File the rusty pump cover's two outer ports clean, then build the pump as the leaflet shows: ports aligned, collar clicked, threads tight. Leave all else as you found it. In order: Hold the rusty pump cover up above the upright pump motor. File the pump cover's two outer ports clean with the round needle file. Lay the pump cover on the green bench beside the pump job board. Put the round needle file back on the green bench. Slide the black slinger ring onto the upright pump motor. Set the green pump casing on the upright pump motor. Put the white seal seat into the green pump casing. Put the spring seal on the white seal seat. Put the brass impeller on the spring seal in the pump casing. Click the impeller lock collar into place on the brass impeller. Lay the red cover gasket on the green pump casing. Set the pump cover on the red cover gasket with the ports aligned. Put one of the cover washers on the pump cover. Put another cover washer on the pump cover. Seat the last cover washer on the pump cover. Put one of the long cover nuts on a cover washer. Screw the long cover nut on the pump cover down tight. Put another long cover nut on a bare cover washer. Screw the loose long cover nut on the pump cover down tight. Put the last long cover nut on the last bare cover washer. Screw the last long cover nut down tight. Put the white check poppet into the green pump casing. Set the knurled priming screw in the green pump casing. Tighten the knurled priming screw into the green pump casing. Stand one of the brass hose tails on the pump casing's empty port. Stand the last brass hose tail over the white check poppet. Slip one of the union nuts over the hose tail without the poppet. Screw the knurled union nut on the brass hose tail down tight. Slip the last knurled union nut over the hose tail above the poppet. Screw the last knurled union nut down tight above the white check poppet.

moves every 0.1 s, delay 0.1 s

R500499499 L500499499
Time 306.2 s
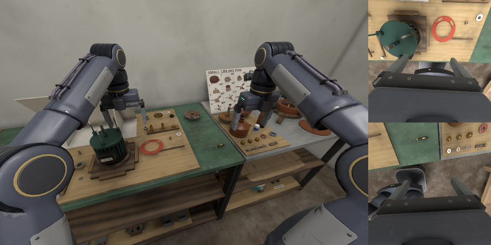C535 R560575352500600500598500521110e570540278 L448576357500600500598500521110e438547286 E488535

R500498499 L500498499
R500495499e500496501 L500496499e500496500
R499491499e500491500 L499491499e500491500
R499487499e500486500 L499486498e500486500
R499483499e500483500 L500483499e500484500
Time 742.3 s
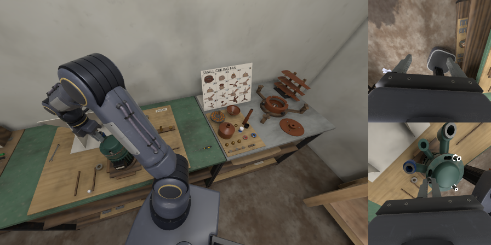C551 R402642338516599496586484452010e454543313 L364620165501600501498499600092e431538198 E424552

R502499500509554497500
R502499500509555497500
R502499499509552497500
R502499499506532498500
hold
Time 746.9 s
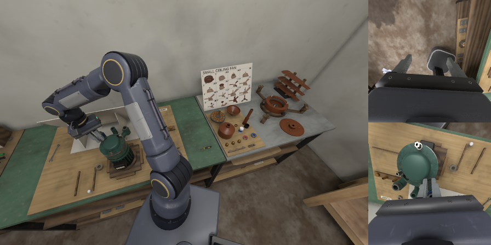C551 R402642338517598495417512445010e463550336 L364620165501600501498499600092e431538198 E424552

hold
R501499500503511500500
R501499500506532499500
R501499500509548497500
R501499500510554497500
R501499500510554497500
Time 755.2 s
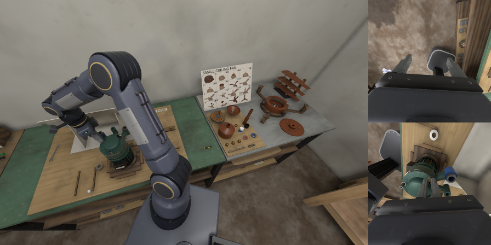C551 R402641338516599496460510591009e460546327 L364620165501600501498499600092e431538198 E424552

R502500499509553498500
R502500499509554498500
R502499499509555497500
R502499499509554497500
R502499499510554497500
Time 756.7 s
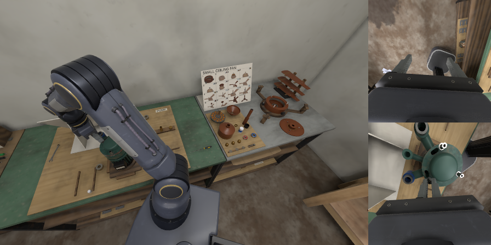C551 R402642339517598496551488415009e451543310 L364620165501600501498499600092e431538198 E424552

R501500499507542498500
R501500499504521499500
hold
hold
R501500499500499500510
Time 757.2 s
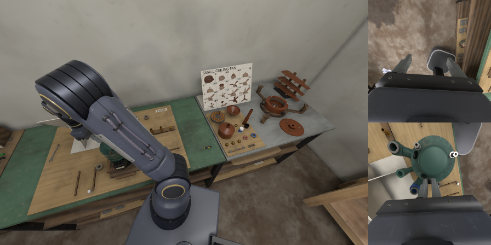C551 R402642338517598496505496400009e450543307 L364620165501600501498499600092e431539198 E424552

R501500499500499500507
hold
hold
R501499500499497501500
R501499500496478501500
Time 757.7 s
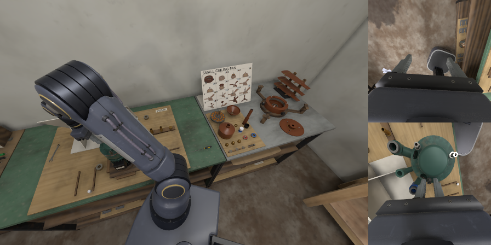C551 R402642338517598497506495400016e450543307 L364620165501600501498499600092e431539198 E424552

R502499501492458502500
R501499501491449502500
R501499500491447502500
R501499500491446502500
R501499500491447502500
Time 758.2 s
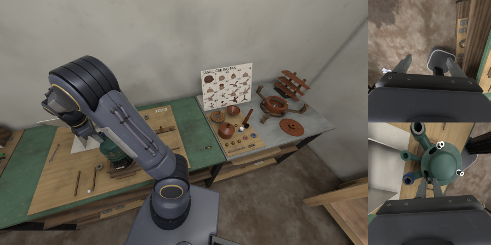C551 R402642338517598496576484437016e453543314 L364620165501600501498499600092e431539198 E424552

R501500500491448502500
R501500500491447502500
R501499500490446502500
R501499499490446502500
R501499499491447502500
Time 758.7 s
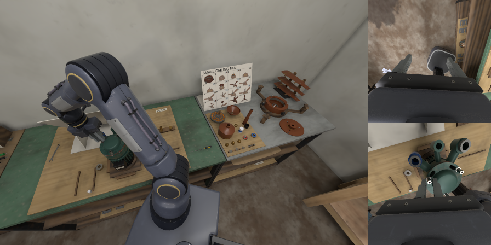C551 R402642338517598496593485532016e456544320 L364620165501600501498499600092e431539198 E424552

R501500500491447502500
R501500500491446502500
R501499500491447502500
R501499500491447502500
R501499500491447502500
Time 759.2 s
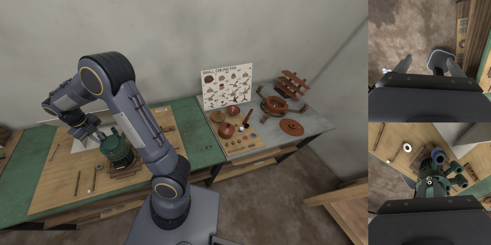C551 R402642338517598496524499597016e458546325 L364620165501600501498499600092e431539198 E424552

R501499499490447502500
R501499499490447502500
R501500500491447502500
R501500500491445503500
R501500499491447503500
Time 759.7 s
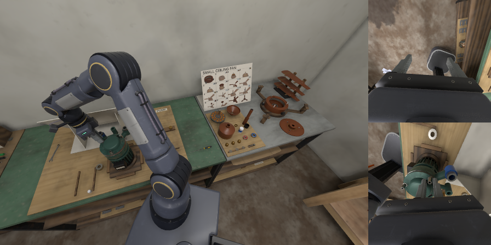C551 R402642338517598496432515572016e460547330 L364620165501600501498499600092e431539198 E424552

R501499500491447502500
R501499500491445502500
R501499500491446502500
R502499499491446502500
R501499499491450502500
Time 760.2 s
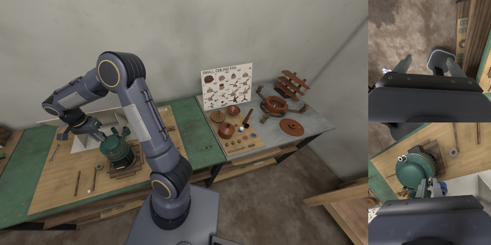C551 R402642338517598496403516481016e462550335 L364620165501600501498499600092e431538198 E424552

R501500499494468501500
R501500500498487501500
hold
R501499499500500500484
hold
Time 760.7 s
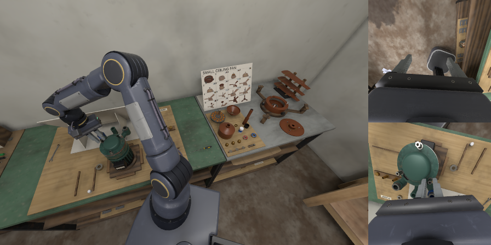C551 R402642338517598496418512444016e463550336 L364620165501600501498499600092e431539198 E424552

hold
hold
R501499500
hold
R501499500501504500500
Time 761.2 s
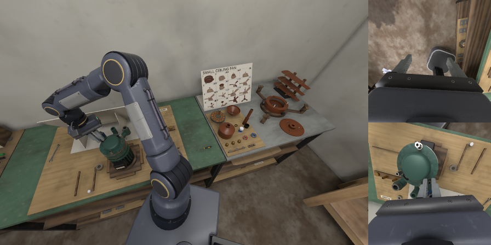C551 R402642338517598496418512444009e463550336 L364620165501600501498499600092e431538198 E424552

R501499500504522499500
R501499500507542498500
R501499500509552498500
R501499500510553497500
R501499500510553497500
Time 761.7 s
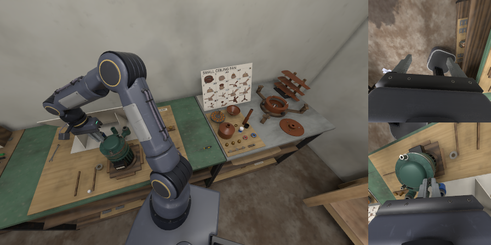C551 R401642338516599496404517522010e462548333 L364620165501600501498499600092e431539198 E424552

R502499500510555497500
R502499500510555497500
R502499500509553497500
R502499500509554497500
R502499500508553497500
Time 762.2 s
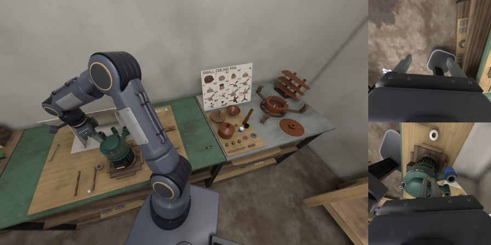C551 R401642338516599496460510591009e460546327 L364620165501600501498499600092e431538198 E424552

R502499500509553497500
R502499499509553497500
R502499499509554498500
R502500499509554498500
R502500499509554497500e496499493
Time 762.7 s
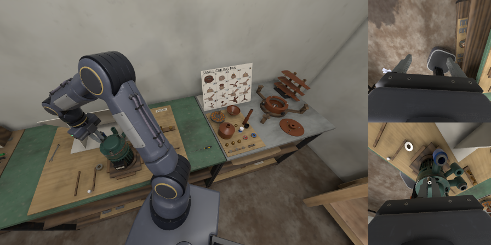C551 R401642338516599496554495584009e458545322 L364620165501600501498499600092e431538198 E424552

R502499499509554497500
R502499499510554497500
R502500499510554497500
R502500499509554497500
R502500499509554497500
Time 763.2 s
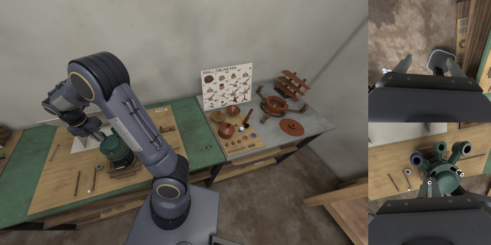C551 R402642339516599496599484499010e456544318 L364620165501600501498499600092e431538198 E424552

R502500499509554497500
R502500499510554497500
R501500499509554497500
R501500499509554498500
R501500499509554498500
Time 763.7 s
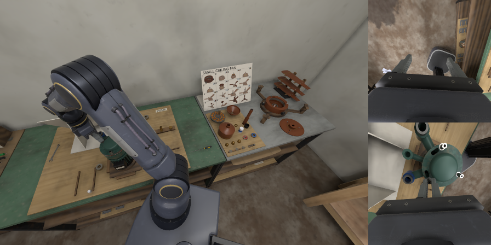C551 R402641339517598496550488414009e452543311 L364620165501600501498499600092e431538198 E424552

R501500499509549498500
R501500499506531498500
R501500499502512499500
hold
hold
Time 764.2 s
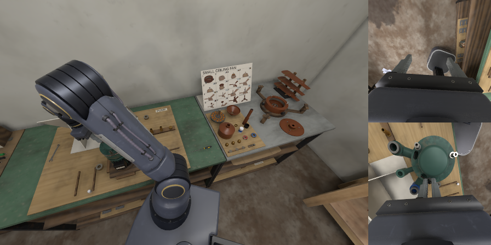C551 R402641338517598496505495400009e450543307 L364620165501600501498499600092e431539198 E424552

R501500499500499500510
R501500499500500500507
hold
hold
hold
hold
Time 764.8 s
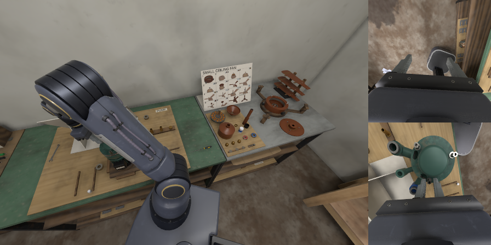C551 R402642338517598496505495400016e450543307 L364620165501600501498499600092e431538198 E424552

R501499500498488501500
R501499500494467502500
R501499501491451502500
R501499501491447502500
R501499500491447502500
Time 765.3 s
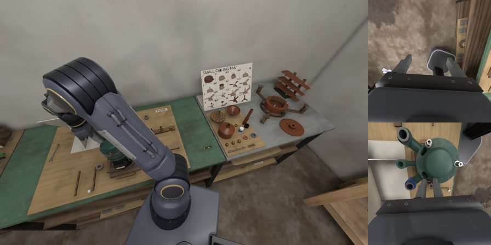C551 R402642338517598496562486423016e452543311 L364620165501600501498499600092e431538198 E424552

R502499500491446502500
R501500500491446502500
R501500500490446502500
R501499500490446502500
R501499500491447502500
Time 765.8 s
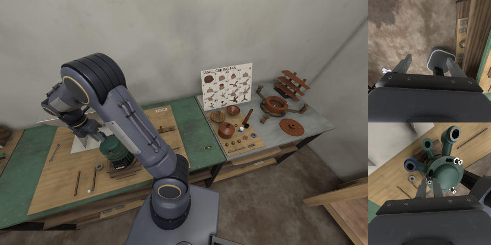C551 R402642338517598496598483502016e455544318 L364620165501600501498499600092e431538198 E424552

R501500500491447502500
R501500499491447502500
R501499499490446502500
R501499500490445502500
R501499500491447502500
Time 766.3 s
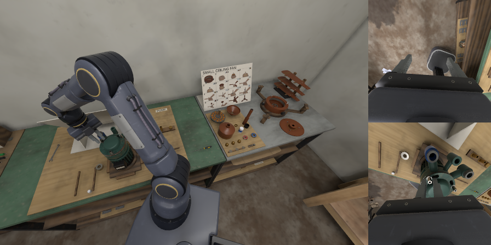C551 R402642338517598496552494586016e458545324 L364620165501600501498499600092e431538198 E424552

R501499499491447503500
R501499500491447502500
R501499500491447502500
R501500500491446502500
R501500499491446502500
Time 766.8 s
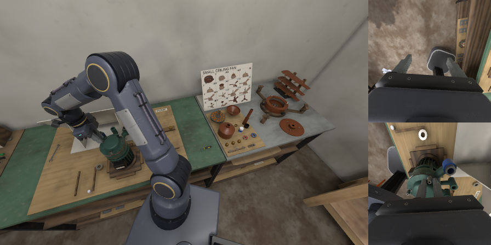C551 R402642338517598496457511590016e460547329 L364620165501600501498499600092e431538198 E424552

R501500499490446502500
R501499500490446502500
R501499500491445503500
R501499500491446503500
R501499499491447502500
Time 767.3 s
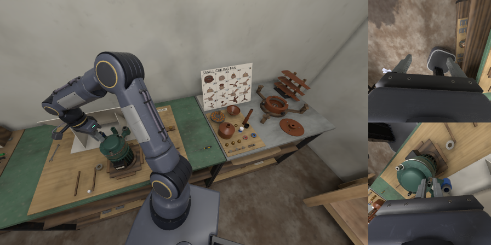C551 R402642338517599496401517500016e462549333 L364620165501600501498499600092e431538198 E424552

R501500500491446502500
R501500500493459502500
R502501500496479501500
R501501499
hold
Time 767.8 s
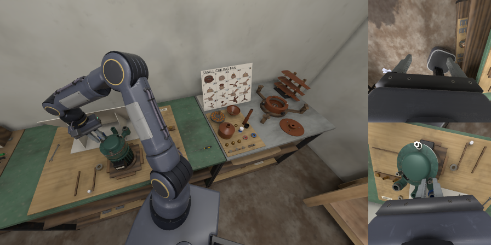C551 R402642338517598496418512444016e463551336 L364620165501600501498499600092e431538198 E424552

R501500499
hold
R501499499500500500484
hold
hold
hold
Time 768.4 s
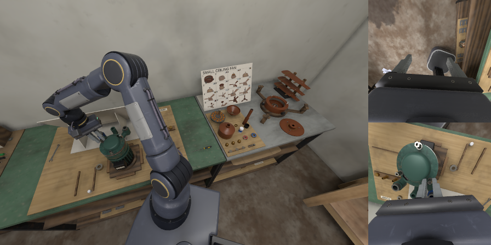C551 R402642338517598496418512445010e463551336 L364620165501600501498499600092e431538198 E424552

hold
hold
R501500500502512499500
R501500500506532499500
R501500500509547498500
R502500500510553497500
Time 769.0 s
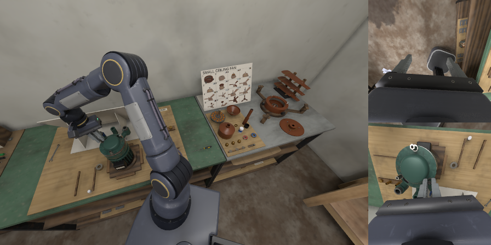C551 R401642338516599495405514473010e462549334 L364620165501600501498499600092e431538198 E424552

R502500500509553497500
R502500500509553497500
R502500500509553496500
R502500500509553496500
R502500500509552497500
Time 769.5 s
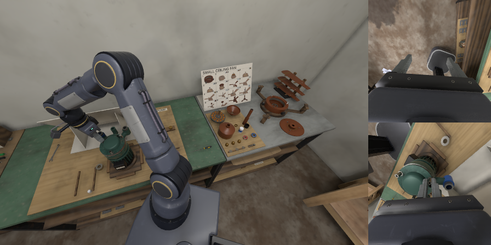C551 R401642338516599496425515565010e460547329 L364620165501600501498499600092e431538198 E424552

R502500500509553497500
R502500500509553497500
R502500499509553497500e496499494
R502500499509553498500
R502500499508553498500
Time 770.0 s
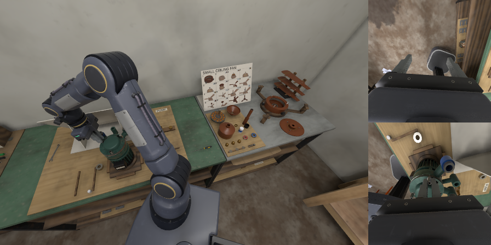C551 R402642338517599497513501599009e459546325 L364620165501600501498499600092e431538198 E424552

R502499499509553498500
R502499499509552497500
R502499499509552497500
R502499499509552497500
R502499499510553497500
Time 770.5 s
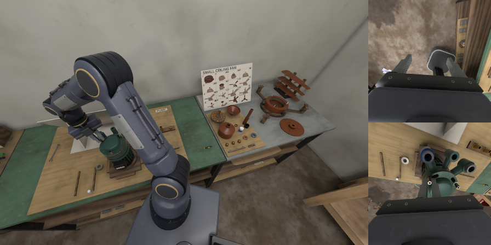C551 R402642338516599496589487544010e457544320 L364620165501600501498499600092e431538198 E424552

R502500499510553497500
R502500499509553497500
R502500499509553497500
R502500500509554497500
R502500500509554497500
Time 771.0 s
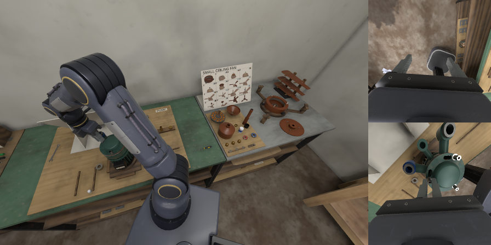C551 R402642338517599496585484450011e453543314 L364620165501600501498499600092e431538198 E424552

R502500499507542498500
R502500499504521499500
hold
hold
R501500499501513499500
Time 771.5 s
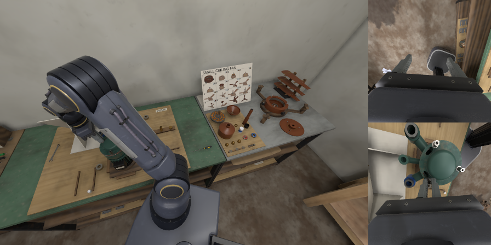C551 R402642339516599497551489415009e452543311 L364620165501600501498499600092e431538198 E424552

R501500499503526498500
R501500499505532498500
R502500499505532498500
R502500499503520499500
R502500499501507500500
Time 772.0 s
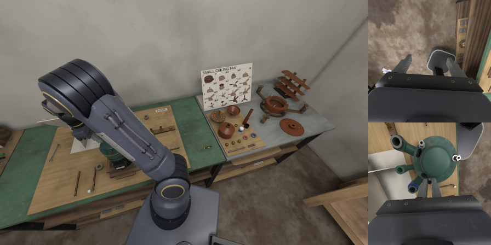C551 R402642339517598496508495400011e450543307 L364620165501600501498499600092e431538198 E424552

hold
hold
R501500499500500500510
R501500499500500500506
hold
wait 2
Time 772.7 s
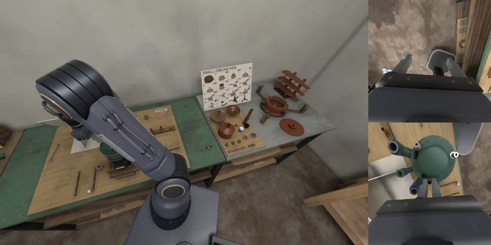C551 R402642338517599497506496400020e450543307 L364620165501600501498499600092e431538198 E424552

hold
hold
hold
R501494499500499500513
R500485497499498500500
R496483489498491501500
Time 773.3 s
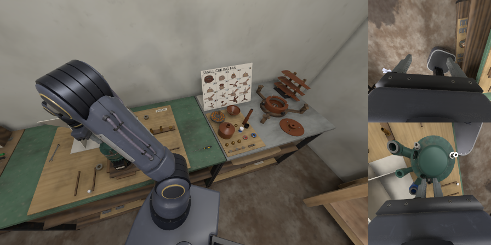C551 R402639338517598496507495400016e451542306 L364620165501600501498499600092e431538198 E424552

R490490478497481503500
R486503469497473504500
R484516465497469505500
R484527463497467505500
R485535466497469505500
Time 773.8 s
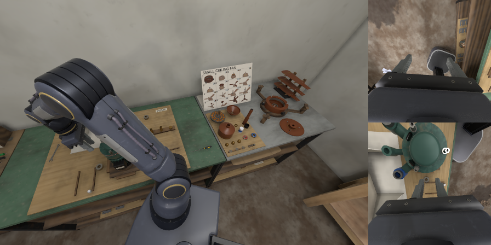C551 R395641324512599498548492412029e450542304 L364620165501600501498499600092e431538199 E424552

R485539467497469505500
R486540468498471504500
R486540468499472504500
R486540468499471505500
R486538469499472504500
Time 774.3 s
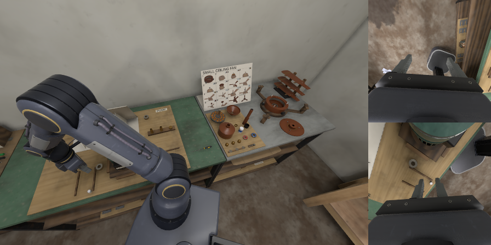C551 R386663306506600499587494452029e438550301 L364620165501600501498499600092e431538198 E424552

R487536470499474504500
R488531475500477504500
R492524481500482503500e484517497
R495515487500489502500
hold
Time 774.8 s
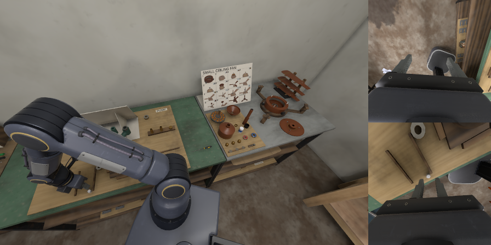C551 R380680293501600500600499491029e428559298 L364620165501600501498499600092e431538199 E424552

R500500499
R501499500500500500500
hold
R501506501
R501516501
